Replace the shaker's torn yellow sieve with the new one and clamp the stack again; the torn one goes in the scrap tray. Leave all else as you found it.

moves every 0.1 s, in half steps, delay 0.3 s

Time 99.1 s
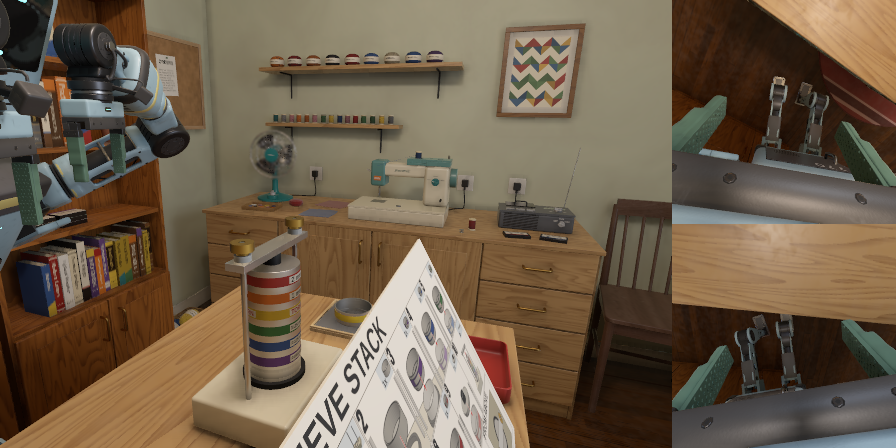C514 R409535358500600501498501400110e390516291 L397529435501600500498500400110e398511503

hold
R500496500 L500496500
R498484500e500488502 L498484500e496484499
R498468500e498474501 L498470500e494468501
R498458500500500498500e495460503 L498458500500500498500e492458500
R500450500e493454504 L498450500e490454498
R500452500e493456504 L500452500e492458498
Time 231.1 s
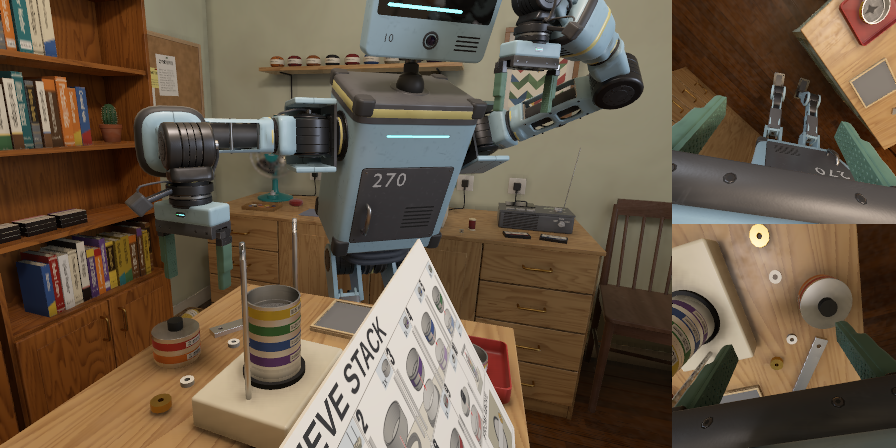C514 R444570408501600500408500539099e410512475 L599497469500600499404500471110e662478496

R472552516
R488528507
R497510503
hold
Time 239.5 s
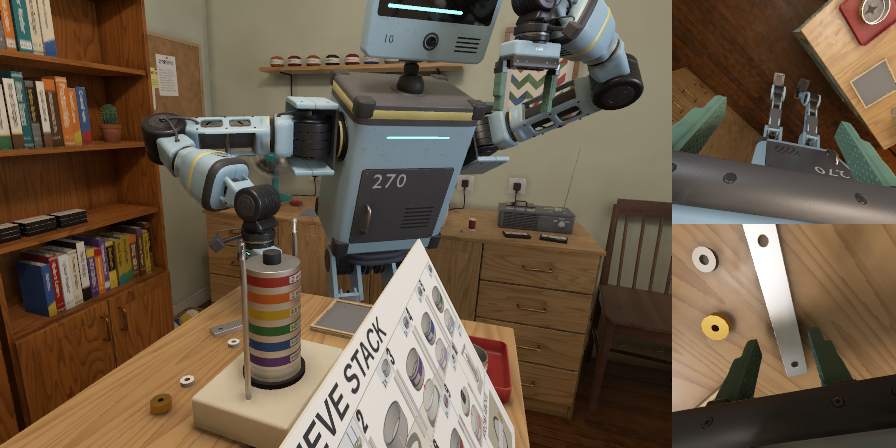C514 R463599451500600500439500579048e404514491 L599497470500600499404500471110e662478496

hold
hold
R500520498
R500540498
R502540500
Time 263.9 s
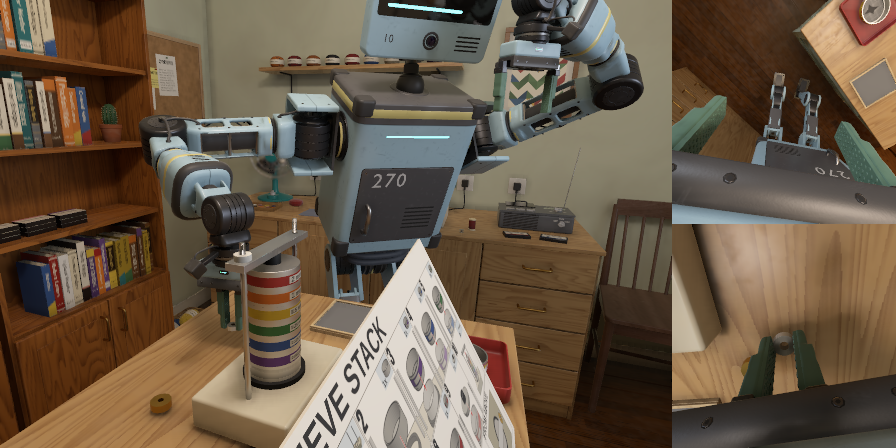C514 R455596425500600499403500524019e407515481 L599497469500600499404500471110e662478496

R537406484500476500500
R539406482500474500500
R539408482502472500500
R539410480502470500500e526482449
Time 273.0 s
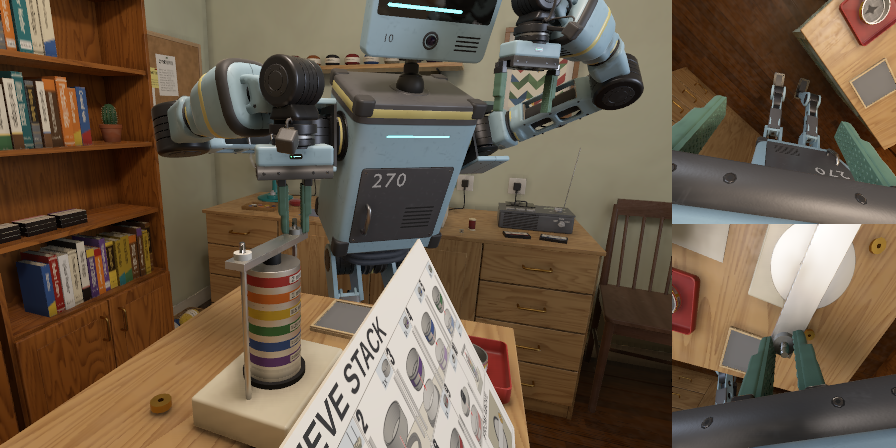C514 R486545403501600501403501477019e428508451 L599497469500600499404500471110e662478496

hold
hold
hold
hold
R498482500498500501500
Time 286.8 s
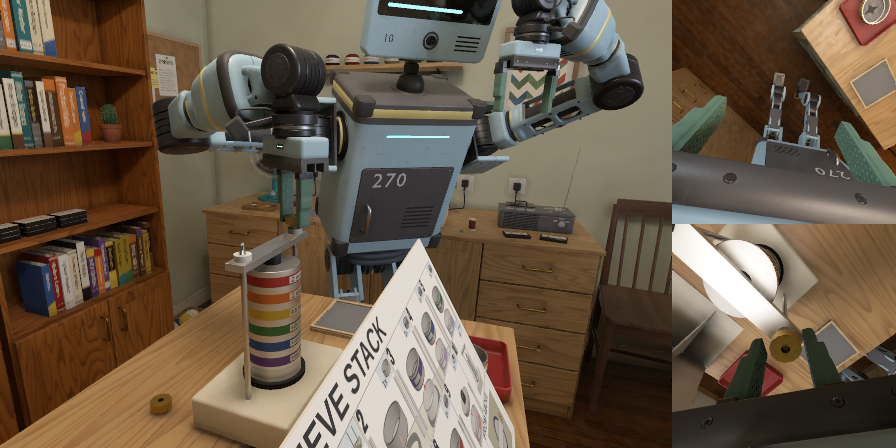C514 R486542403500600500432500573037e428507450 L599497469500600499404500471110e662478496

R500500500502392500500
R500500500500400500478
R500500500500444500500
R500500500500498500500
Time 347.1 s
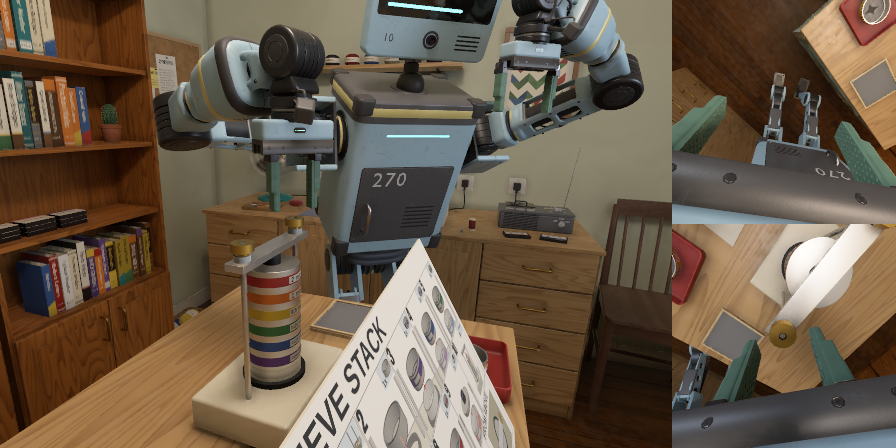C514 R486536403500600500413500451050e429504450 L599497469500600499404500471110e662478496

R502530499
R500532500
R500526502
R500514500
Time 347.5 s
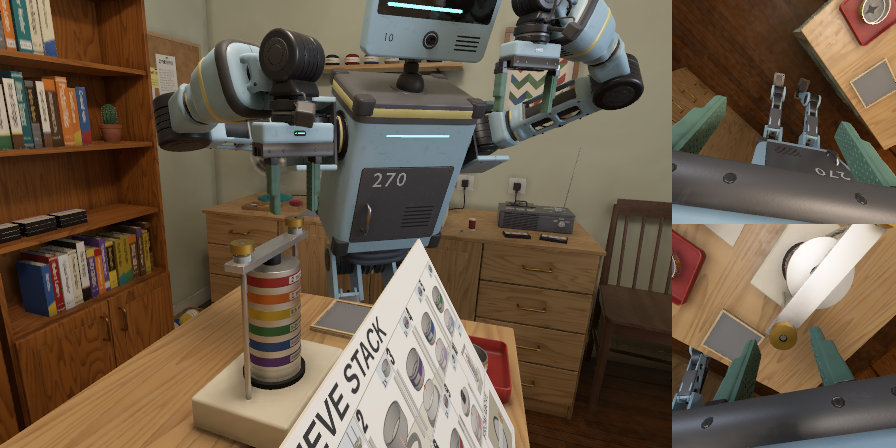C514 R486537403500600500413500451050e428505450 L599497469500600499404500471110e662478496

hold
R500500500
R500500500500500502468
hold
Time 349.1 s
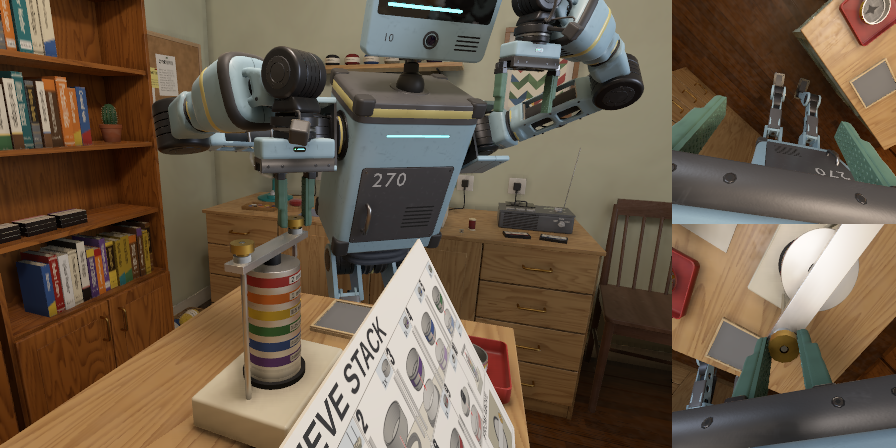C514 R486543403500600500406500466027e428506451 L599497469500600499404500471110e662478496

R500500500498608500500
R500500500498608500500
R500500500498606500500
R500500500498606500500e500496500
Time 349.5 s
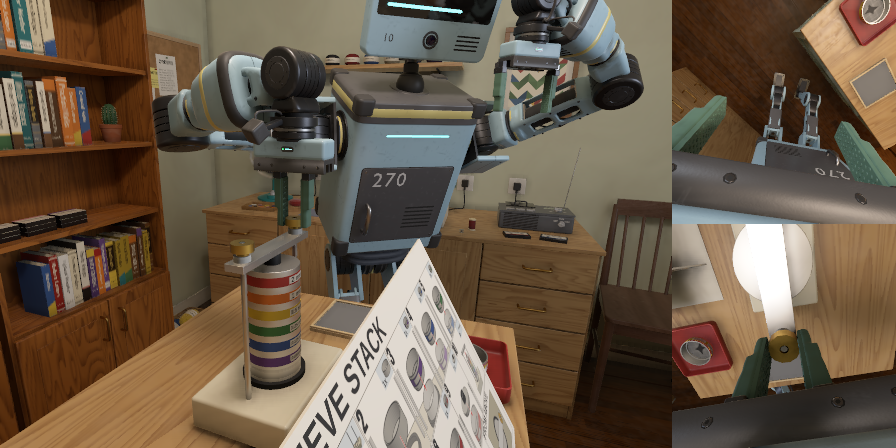C514 R486543403500600500408500540027e428506451 L599497469500600499404500471110e662478496

R500500498498608500500
R500500498498608501500
R500500498498608501500e500490502
R500500498498608501500
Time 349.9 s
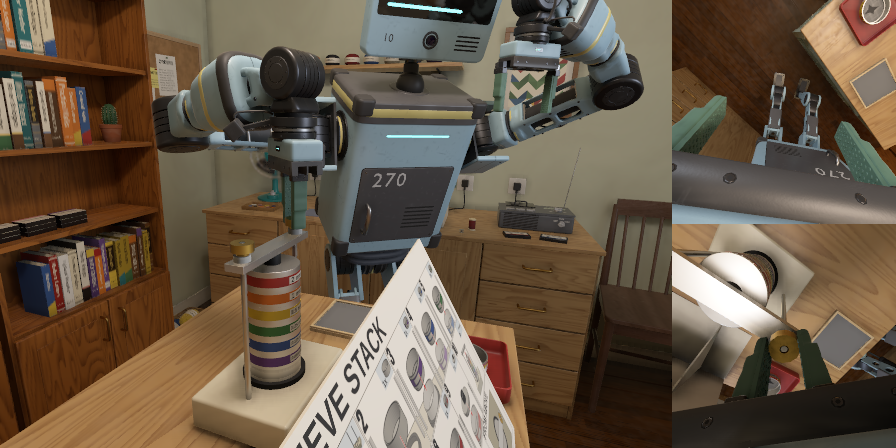C514 R486543403500600501457500590027e428506451 L599497469500600499404500471110e662479496

R500500498498608501500
R500500498498608501500
R500500498500608502500
R500500498500608502500
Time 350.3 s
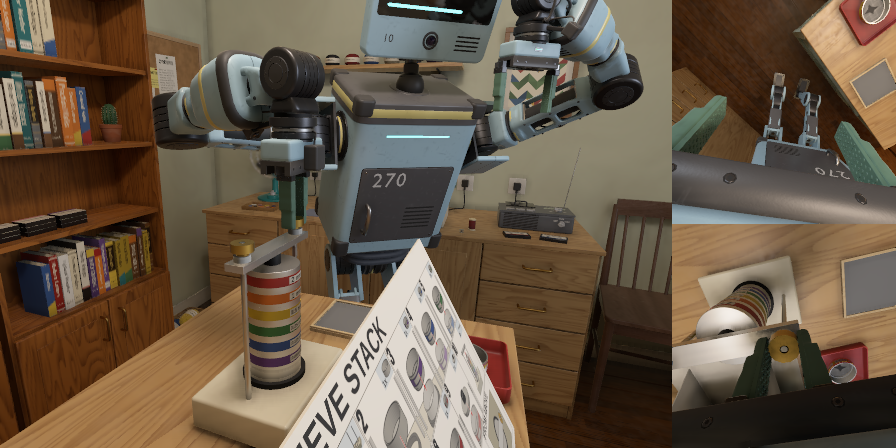C514 R486543404500600501545499589027e427504451 L599497470500600499404500471110e662478496

R500500498500608502500e502492499
R500500500500500500490
R500500500500454500490
R500500500500482500490
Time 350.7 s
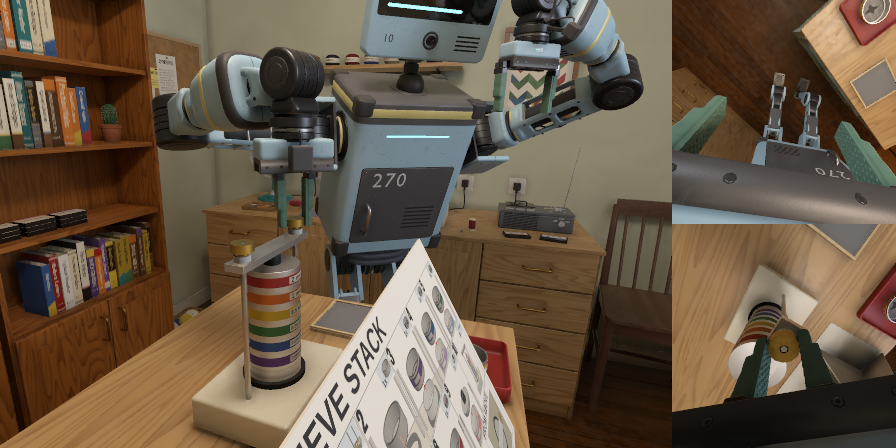C514 R486543404500600500596500529029e427505451 L599497469500600499404500471110e662479496

hold
hold
R500500500500500500515
R500500500500500500512
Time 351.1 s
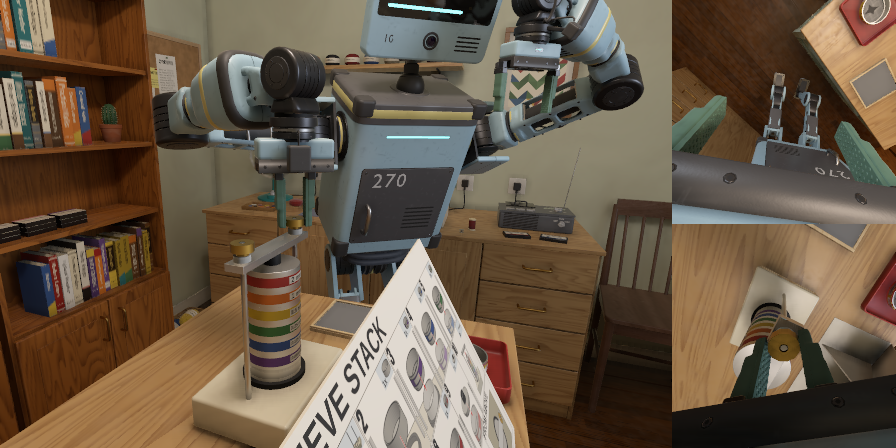C514 R486543403500600500596500529029e427504451 L599497469500600499404500471110e662479496

hold
hold
hold
hold
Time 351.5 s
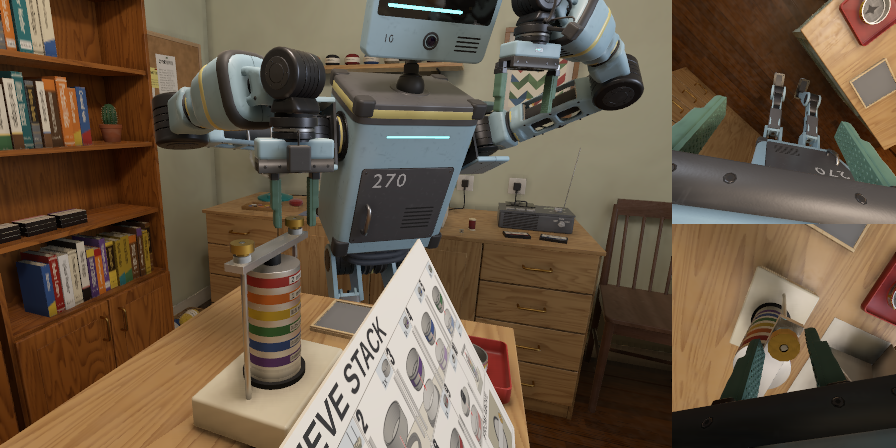C514 R486543403500600500596500529041e427504451 L599497469500600499404500471110e662479496

R500480502
R499464504
R502468519
R503480540500500500534
R503482566
R503480587500500500540
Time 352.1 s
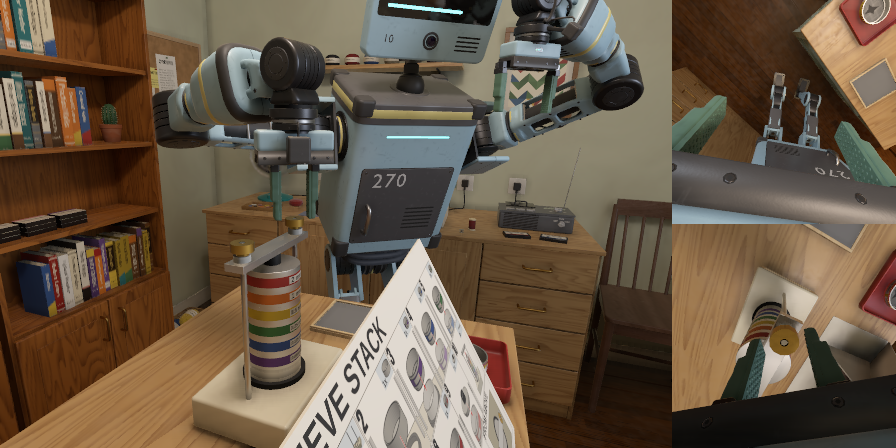C514 R486539404500600500596500529041e428503451 L599497469500600499404500471110e662479496

R502478597
R504480597
R504484581
R501490558
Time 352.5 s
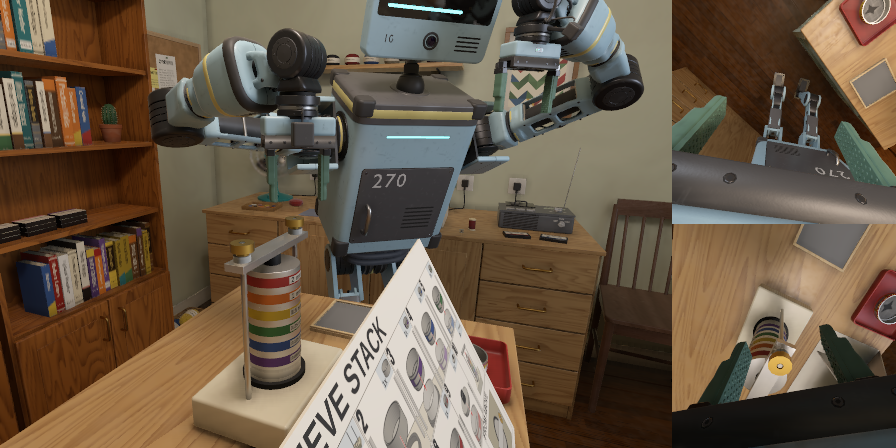C514 R487534417500600500596500529077e423503456 L599497469500600499404500471110e662479496

R501494529
R502498509
hold
hold
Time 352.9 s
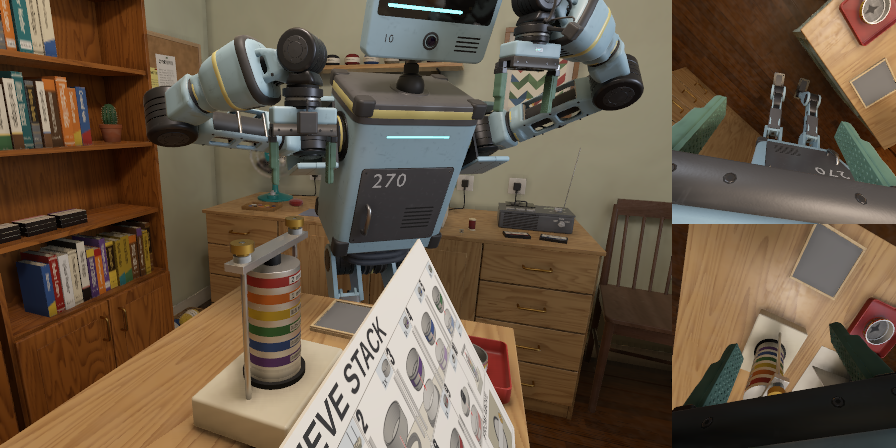C514 R487531435500600500596500529088e419502461 L599497469500600499404500471110e662479496

hold
hold
hold
hold
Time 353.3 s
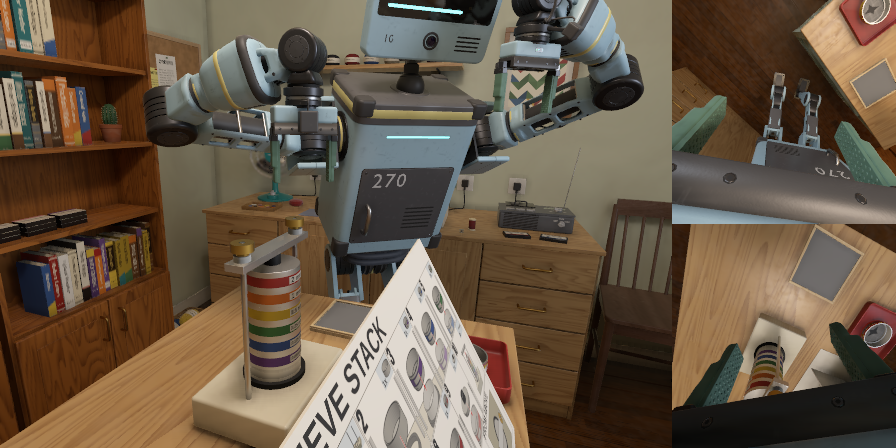C514 R487530436500600500596499529088e419502461 L599497469500600499404500471110e662479496

hold
hold
hold
hold
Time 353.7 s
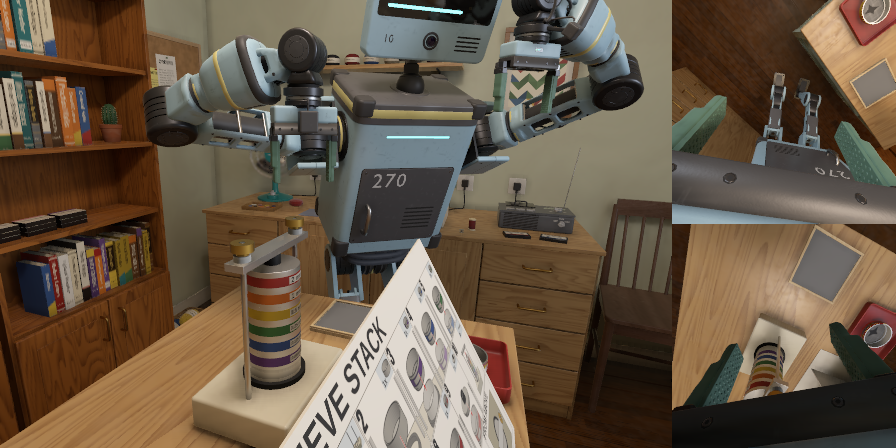C514 R487530436501600500596499529088e419502461 L599497469500600499404500471110e662479496

hold
hold
hold
hold
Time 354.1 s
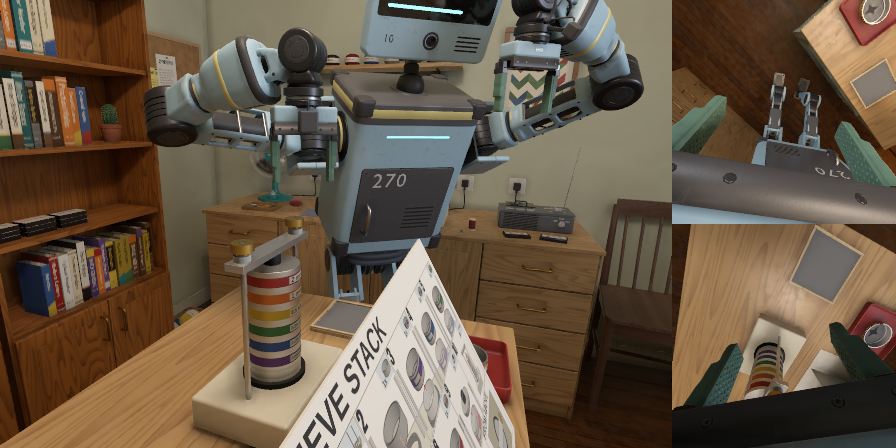C514 R487530436501600500596499529088e419502461 L599497469500600499404500471110e662479496

done
